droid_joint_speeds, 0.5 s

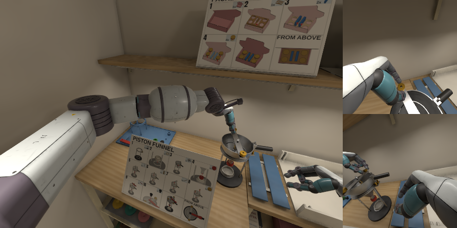R joints 58 100 -80 119 17 1 125, 518 -445 175, 27 71 -65, 93 -36 0, 10, tips 21 37 153, 23 80 154, 8 54 93. L joints 95 15 -89 88 63 -50 75, 732 -252 265, -14 -45 -88, -96 27 2, 13, tips 21 -34 153, 23 -82 155, 9 -54 92. Torso joints 553. Base. Camera 139 10 695, 85 9 -52, 10 -99 0

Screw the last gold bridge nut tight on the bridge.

[-0.01, 0.00, 0.00, 0.00, 0.00, 0.00, 0.00, 0.92, 0.000, 0.000, 0.000, 0.000, 0.000, 0.000, 0.000, 0.000, 0.000, -0.02, -0.31, -0.02, 0.10, -0.68, -1.20, 1.66, 0.89, 0.000, 0.000, 0.000, 0.000, 0.000, 0.000, 0.000, 0.000, 0.000, 0.001, 0.000, 0.000, 0.000]
